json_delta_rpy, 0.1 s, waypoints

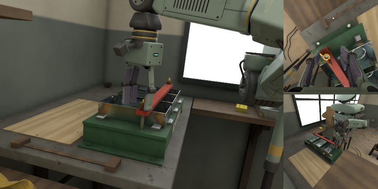R 556 226 144, 0 -1 -100, 87 -49 1, 57. Base. Camera 405 762 289, 25 -94 -23, -96 -28 9

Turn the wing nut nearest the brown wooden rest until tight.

{"arm": {"position": {"x": 42.6, "y": -15.4, "z": -0.4}, "rotation": {"roll": 0.5, "pitch": 0.0, "yaw": 8.2}}, "base": {"forward": 0.1, "left": -0.4, "turn_left": 0.0}}
